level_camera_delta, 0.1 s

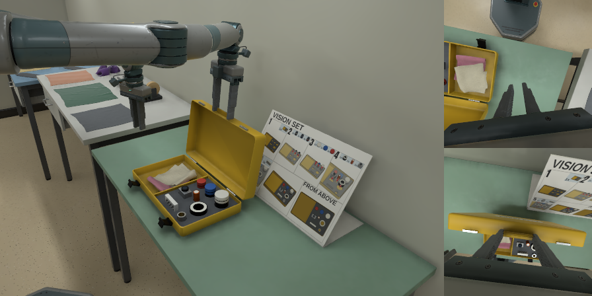R 5 458 1131, -8 100 -6, 56 0 -83, 80. L -326 576 1274, 0 100 0, -81 0 59, 24. Base. Camera 743, 0 47 88, 100 -1 0

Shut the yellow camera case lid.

R488497492501500499496 L500500500500500500500 B500500500
